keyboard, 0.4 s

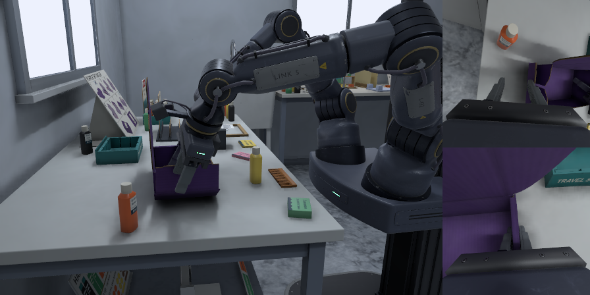R -151 332 1023, -50 86 -9, -18 0 98, 13. L -85 254 682, -37 89 26, -17 -34 92, 49. Base. Camera 353, 0 27 96, 100 0 0

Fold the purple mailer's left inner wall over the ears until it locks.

R> x1 L> a13 r12 w55 i1 q1 j1
